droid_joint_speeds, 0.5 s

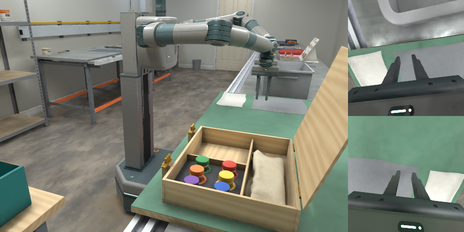R joints 96 24 -106 84 -83 76 -31, 677 -118 65, 0 0 -100, -100 0 0, 36. L joints 103 22 -119 85 -75 67 -33, 674 125 66, 0 0 -100, 100 0 0, 36. Torso joints 664. Base. Camera 689 -1529 447, -32 88 -35, 94 34 1

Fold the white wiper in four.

[-0.09, -0.24, 0.05, -0.71, 0.05, 0.09, -0.46, 0.64, -0.16, -0.20, 0.09, -0.69, 0.09, 0.17, -0.44, 0.64, 0.000, 0.000, 0.000, 0.000]
